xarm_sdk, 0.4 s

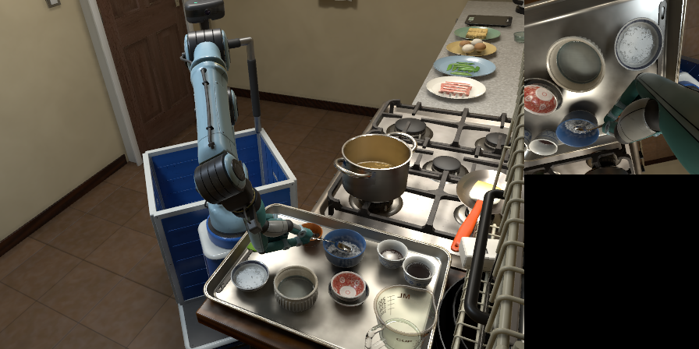R 725 80 68, 0 91 -40, -17 -40 -90, 0, tips 17 47 148, 20 60 149, 8 54 74, -12 51 67, -26 49 61. Camera 1376 -153 719, -80 19 -57, 28 96 -8
arm.set_servo_cartesian([724.9, 79.7, 67.9, -114.1, 8.9, -3.8])
arm.set_gripper_position(0)
arm.move_thumb(17.1, 46.7, 147.9)
arm.move_index(20.1, 60.0, 149.2)
arm.move_middle(7.9, 53.5, 74.4)
arm.move_ring(-11.7, 50.5, 67.2)
arm.move_little(-26.0, 49.2, 60.8)

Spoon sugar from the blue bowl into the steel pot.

arm.set_servo_cartesian([723.4, 79.4, 113.6, -131.0, 14.7, -7.4])
arm.move_thumb(20.7, 74.6, 136.0)
arm.move_index(25.0, 33.5, 136.3)
arm.move_middle(7.9, 53.5, 74.2)
arm.move_ring(-11.9, 50.8, 67.2)
arm.move_little(-25.5, 49.3, 60.6)
